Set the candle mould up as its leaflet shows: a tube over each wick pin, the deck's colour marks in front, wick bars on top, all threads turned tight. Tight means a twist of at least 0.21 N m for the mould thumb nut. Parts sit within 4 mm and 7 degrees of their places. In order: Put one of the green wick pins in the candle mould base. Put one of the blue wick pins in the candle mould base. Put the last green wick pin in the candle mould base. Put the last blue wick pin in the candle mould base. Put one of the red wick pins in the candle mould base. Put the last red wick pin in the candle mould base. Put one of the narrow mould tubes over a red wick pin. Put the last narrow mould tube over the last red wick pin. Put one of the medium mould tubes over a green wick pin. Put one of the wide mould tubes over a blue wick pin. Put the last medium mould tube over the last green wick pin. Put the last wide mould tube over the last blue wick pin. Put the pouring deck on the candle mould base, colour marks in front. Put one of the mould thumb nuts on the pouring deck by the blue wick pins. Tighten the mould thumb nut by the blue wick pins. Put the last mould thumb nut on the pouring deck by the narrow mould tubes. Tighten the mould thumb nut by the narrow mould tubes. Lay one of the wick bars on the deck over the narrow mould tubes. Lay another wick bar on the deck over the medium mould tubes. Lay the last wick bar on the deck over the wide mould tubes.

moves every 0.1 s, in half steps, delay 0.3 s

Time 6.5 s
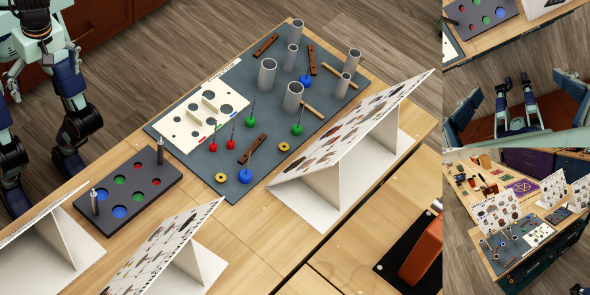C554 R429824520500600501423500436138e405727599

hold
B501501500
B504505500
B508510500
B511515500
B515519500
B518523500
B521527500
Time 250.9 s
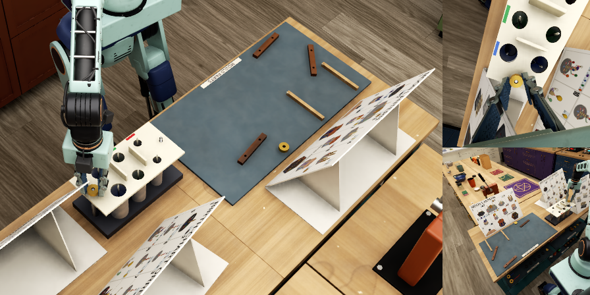C554 R460851470500600501599501490027e456754553

R500500500500508500504
R500500500500536500500
R500500500500560500500
R500500500500568500500
R500500500500560500500
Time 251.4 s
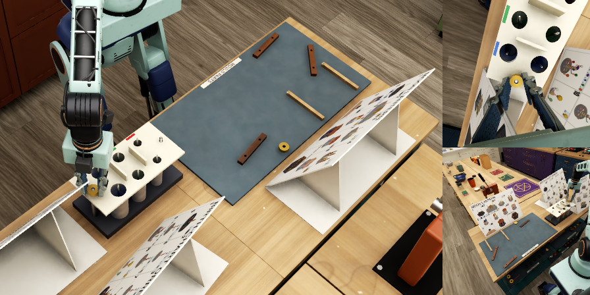C554 R460851470500600501599501484027e457754553

R500500500500534500500
hold
hold
R500500500500500500510
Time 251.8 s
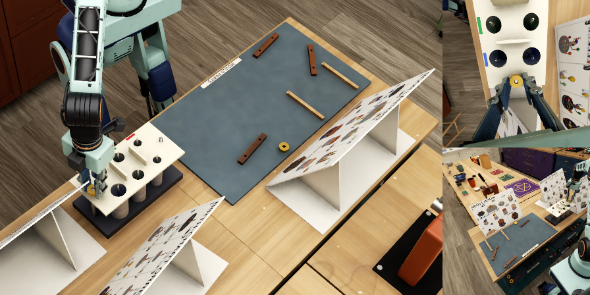C554 R460851470500600501582501442027e459754553

R500500500500500500509
hold
hold
hold
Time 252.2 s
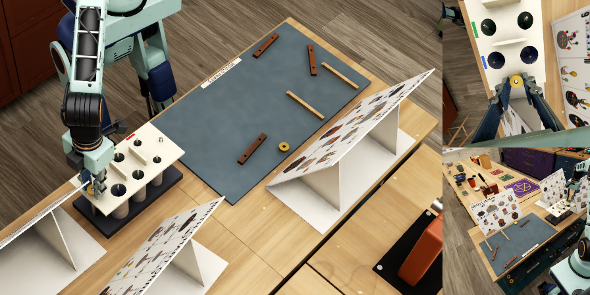C554 R460851470500600501581501441031e459754553

R500500500500480500500
R500500500500450500500
R500500500500434500500
R500500500500432500500
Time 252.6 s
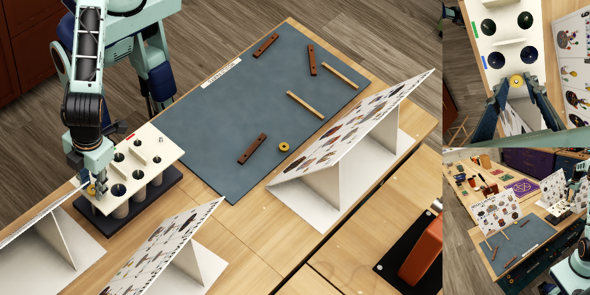C554 R460851470500600501582501443036e459754553

R500500500500452500500
R500500500
hold
R500500500500500500500
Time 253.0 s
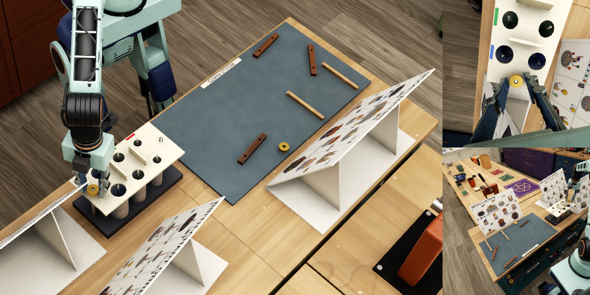C554 R461851470500600501599501486036e456754553

hold
R500500500500500500484
hold
hold
hold
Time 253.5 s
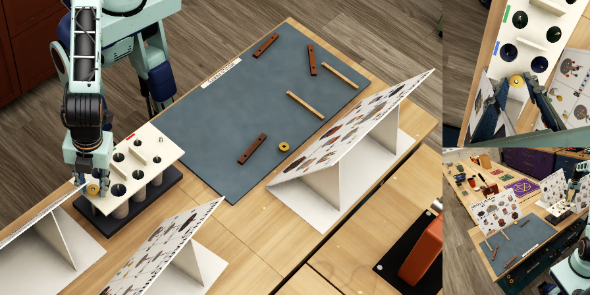C554 R460851470499600501599501490035e456754553

R500500500500502500500
R500500500500522500500
R500500500500548500504
R500500500500564500500
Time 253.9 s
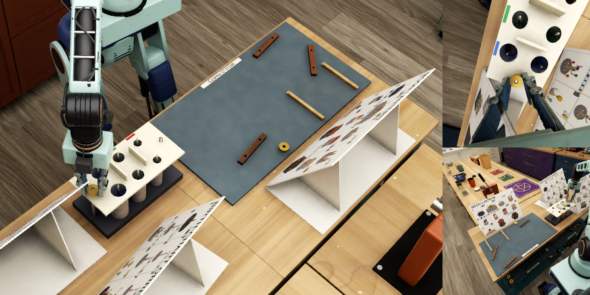C554 R460851470499600501599501489027e456754553

R500500500500568500500e524498501
R500500500500548500500
hold
hold
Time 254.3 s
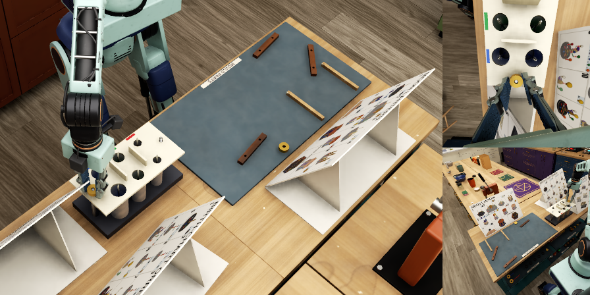C554 R460851470500600501586500449027e459754553

R500500500500500500510
R500500500500500500509
hold
hold
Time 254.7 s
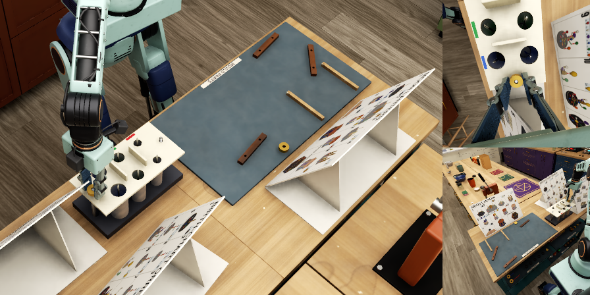C554 R460851470500600501581500441030e460754553

hold
R500500500500478500500
R500500500500450500500
R498500500500436500500
R500500500500432500500
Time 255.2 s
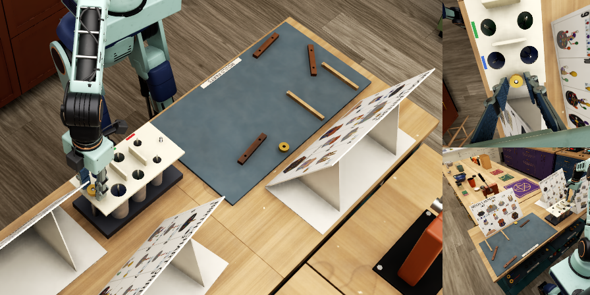C554 R460851470500600501582500443036e460754553

R500500500500452500500
hold
R500500500500496500500
hold
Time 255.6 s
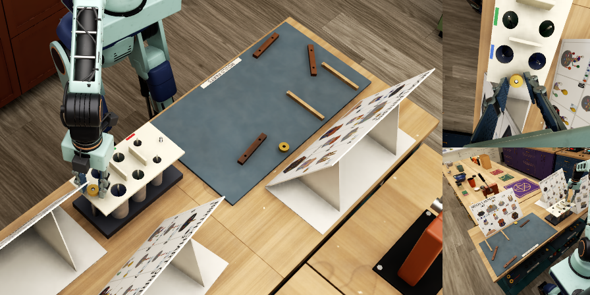C554 R460851470500600501599501485036e456754553

R500500500500500500484
hold
hold
R500500500
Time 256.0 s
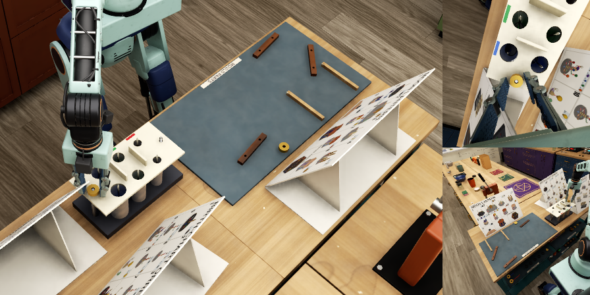C554 R460851470500600501599501490036e456754553

R500500500500502500500
R500500500500522500500
R500500500500550500500
R500500500500566500500
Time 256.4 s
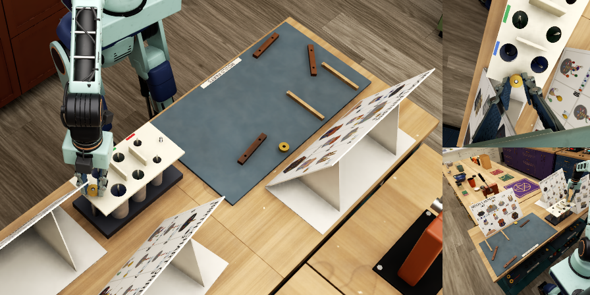C554 R460851470500600501599500490025e456754552

R500500500500568500500
R500500500500548500500
hold
hold
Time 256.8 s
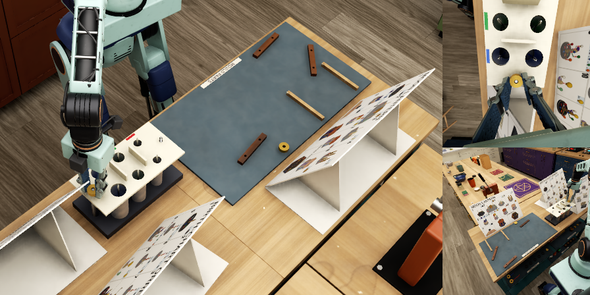C554 R460851470500600501586501448025e459754553

R500500500500500500510
hold
hold
hold
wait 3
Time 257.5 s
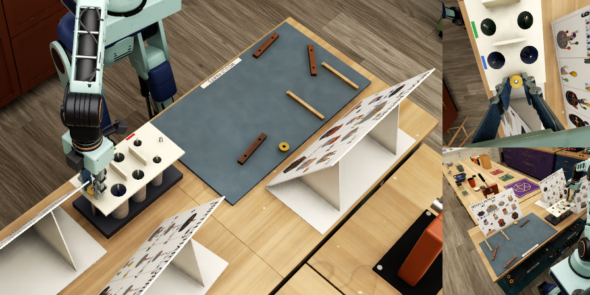C554 R460851470500600501581501441025e460754553

R500500500500480500500
R500500500500450500500
R500500500500434500500
R500500500500432500500
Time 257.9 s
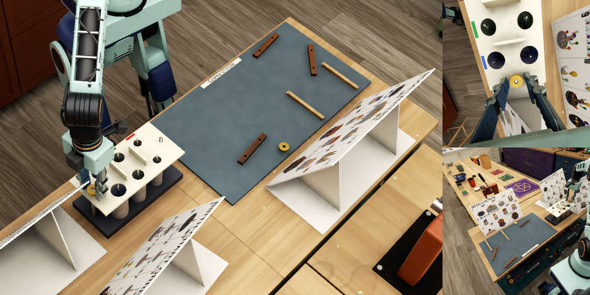C554 R460851470500600501582501443036e459754553

R500500500500452500500
R500500500500480500500
hold
hold
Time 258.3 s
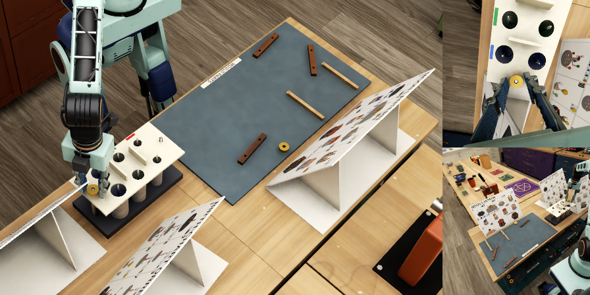C554 R460851470500600501599501485036e456754552

R500500500500500500485
hold
hold
hold
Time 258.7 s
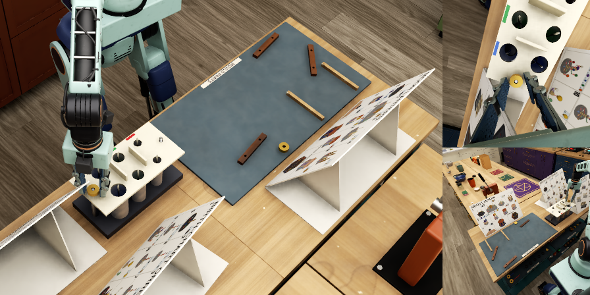C554 R460851470500600501599501490034e456754552

R500500500500510500500
R500500500500536500493
R500500500500558500504
R500500500500568500500
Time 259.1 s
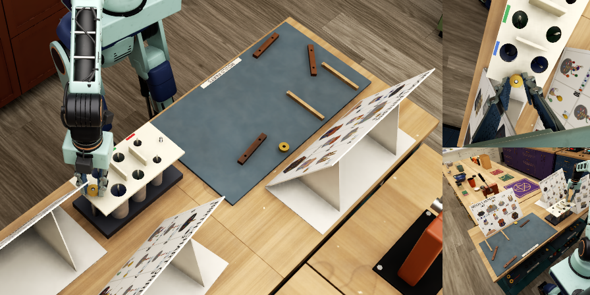C554 R460851470499600501599501487027e456754552

R500500500500560500500
R500500500500532500500
hold
hold
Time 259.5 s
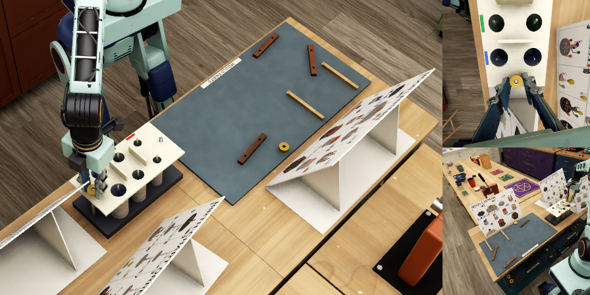C554 R460851470500600501583501445027e459754553

hold
hold
R500500500500500500510
R500500500500500500509
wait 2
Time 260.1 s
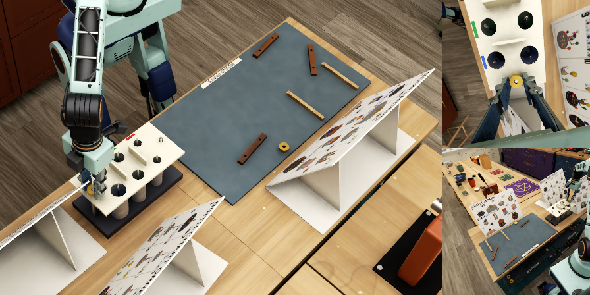C554 R460851470500600501581501441027e459754553

R500500500500492500500
R500500500500466500500
R500500500500442500500
R500500500500432500500
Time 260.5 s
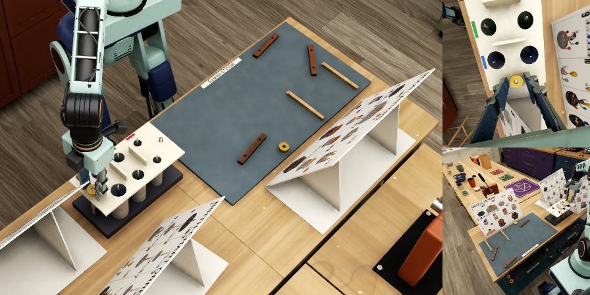C554 R460851470500600501582501443036e459754553

R500500500498440500500
R500500500498466500500
hold
hold
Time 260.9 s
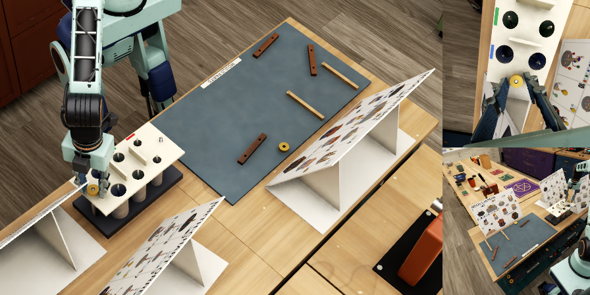C554 R461851470500600501599500485036e456754553

R502500500500502500484
hold
R500500500
Re508502498
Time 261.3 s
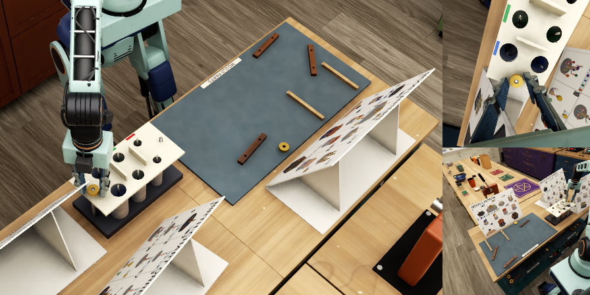C554 R460851470499600500599501490034e456754553

hold
R500500500500520500500
R500500500500548500504
R500500500500564500500
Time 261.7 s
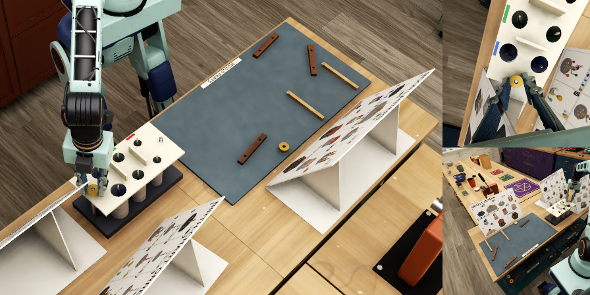C554 R460851470499600500599501489027e457754553

R500500500500568500500
R500500500500548500500
R500500500500522500500
hold
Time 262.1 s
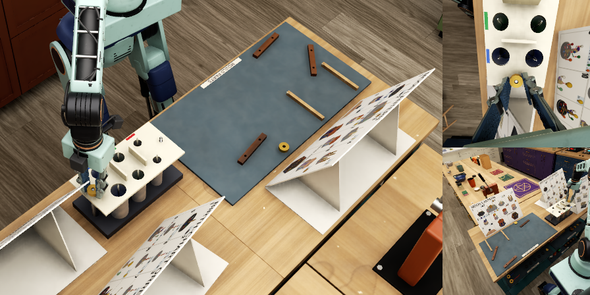C554 R460851470499600500586501449027e459753553

hold
R500500500500500500510
R500500500500500500509
hold
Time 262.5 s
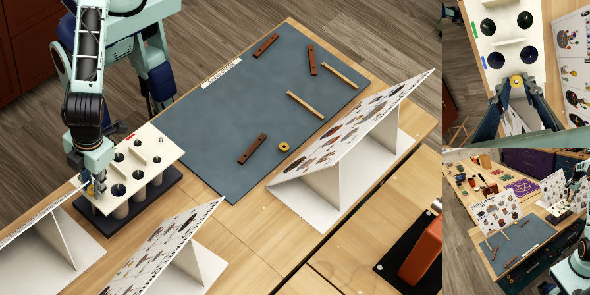C554 R460851470499600500581501441027e460754553

hold
R500500500500490500500
R500500500500464500500
R500500500500442500500
